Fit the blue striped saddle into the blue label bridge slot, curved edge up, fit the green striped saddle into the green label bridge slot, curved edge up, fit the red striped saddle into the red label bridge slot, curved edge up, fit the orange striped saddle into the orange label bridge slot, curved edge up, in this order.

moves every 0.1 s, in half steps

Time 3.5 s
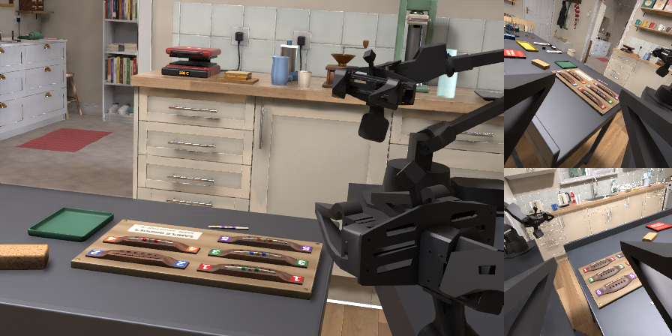C514 R542528519446508416416494554066 L527543397453508588588495547066

R498492499499500502500 L497490501503500503500
R492496493507492498500
R485500479518480492500
R472508461536464491500 L497492501502500501500
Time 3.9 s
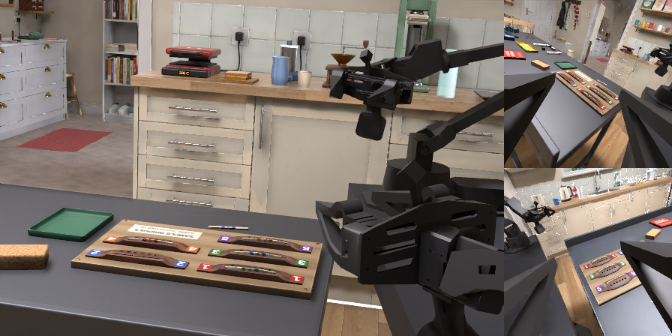C514 R541529517451514414413494549066 L527543397453508588588496547066

R464516443553446491500
R454530430571432500500
R443542420585420512500
R435552414592414528500
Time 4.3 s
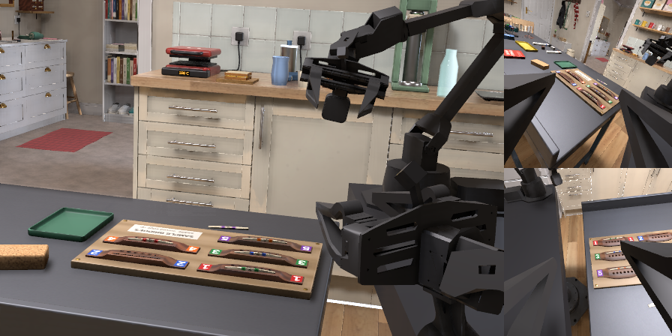C514 R536534508480544412402486516066 L528543397454508588588495547066

R428560409593412541500
R424564410593412554500
R422566409589414563500
R419568410586416570500
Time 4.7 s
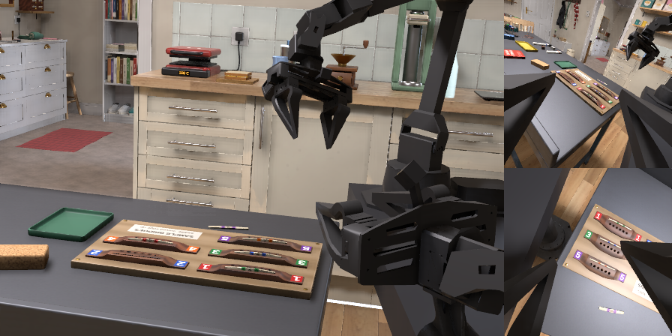C514 R524547492502585447418471450066 L528543397454508588588495547066

R417572411584418576500
R418572418580422575500
R424568425574428570500
R436558438564440562500
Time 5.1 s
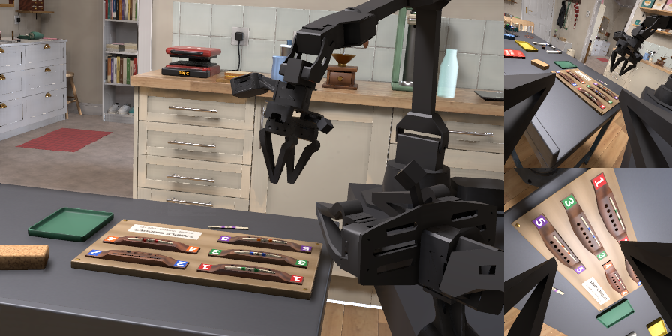C514 R513561481482597486459480411066 L528543397454508588588495547066

R447546453551450550500
R463536468538462539500
R474528483528472526500
R484516492519482518500
